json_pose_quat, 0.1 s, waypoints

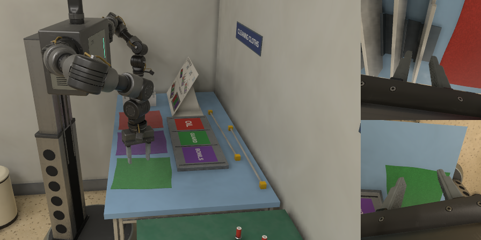R 390 -370 974, 0 0 -100, -86 -51 1, 60. L 178 544 891, -1 0 -100, 24 -97 0, 34. Base. Camera 680 -1509 1662, -11 91 -41, 99 12 1
{"right": {"position": [0.390, -0.370, 0.974], "rotation": [0.002, 0.868, -0.496, -0.001], "gripper": 0.060}, "left": {"position": [0.178, 0.544, 0.891], "rotation": [0.000, 0.993, 0.120, -0.004], "gripper": 0.034}, "base": [0.000, 0.000, 0.000]}

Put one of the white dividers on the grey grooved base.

{"right": {"position": [0.390, -0.369, 0.974], "rotation": [-0.002, 0.869, -0.494, -0.002]}, "left": {"position": [0.178, 0.545, 0.862], "rotation": [0.002, 0.993, 0.122, 0.001]}}
